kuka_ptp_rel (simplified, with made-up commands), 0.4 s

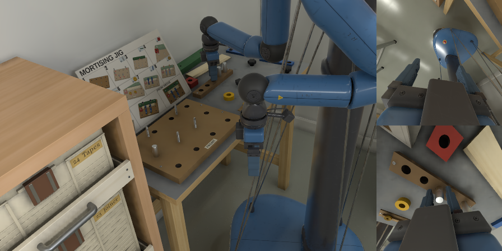R joints 40 -8 107 0 -99 -55, 314 -413 846, 0 0 -100, 26 -96 0, 34. L joints 0 -51 145 0 -94 0, 139 216 925, 0 0 -100, 0 -100 0, 94. Torso joints 756. Base. Camera 137 976 1596, 18 -79 -58, -98 -15 -11

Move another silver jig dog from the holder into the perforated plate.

R: PTP_REL {A1 -0.05, A2 0.15, A3 -0.41, A4 0.00, A5 0.13, A6 0.05}
R: GRIP(9.7)
